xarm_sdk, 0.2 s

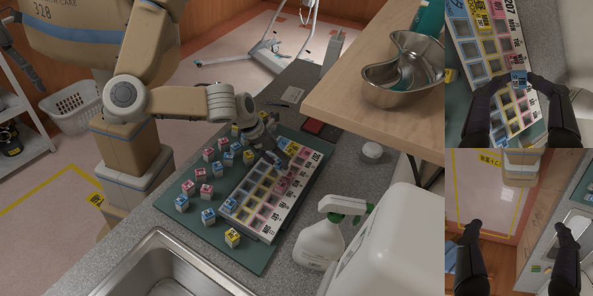R 284 -12 1274, 0 0 -100, 0 100 0, 126, tips 0 -74 146, 0 74 147. L 94 623 1031, -18 52 -84, 43 81 41, 21, tips 0 19 146, 0 -18 146. Base. Camera 671 660 1640, -67 -25 -70, -35 94 1
right.set_servo_cartesian([283.7, -12.2, 1274.1, -179.8, -0.1, -180.0])
right.set_gripper_position(850)
right.move_thumb(0.0, -74.4, 146.1)
right.move_index(0.0, 73.6, 146.7)
left.set_servo_cartesian([93.7, 623.3, 1031.3, 153.8, -21.3, 162.3])
left.set_gripper_position(141)
left.move_thumb(0.0, 19.5, 145.5)
left.move_index(0.0, -18.0, 146.1)
base.move(0.0, 0.0, 0.0)

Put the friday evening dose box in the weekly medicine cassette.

right.set_servo_cartesian([283.7, -12.5, 1274.1, -179.8, 0.0, -180.0])
left.set_servo_cartesian([99.9, 603.6, 1028.0, 161.0, -18.6, 163.8])
left.set_gripper_position(42)
left.move_thumb(0.0, 10.7, 142.6)
left.move_index(0.0, -5.5, 141.8)
